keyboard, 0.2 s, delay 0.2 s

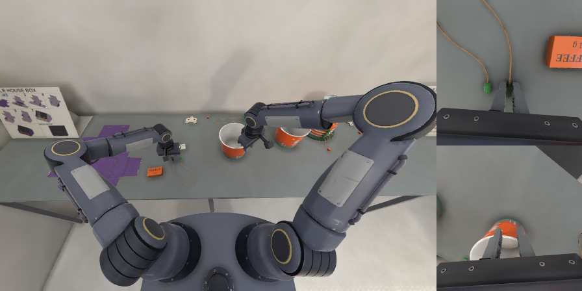R 140 591 411, 4 99 10, -77 9 -63, 25. L -255 756 446, -1 100 0, -100 -1 -9, 10. Base. Head 0 54. Camera 777, 0 81 58, 100 0 0

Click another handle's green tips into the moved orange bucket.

R> a48 f1 w8 k1 e4 j1 L> a25 r18 e8 x10
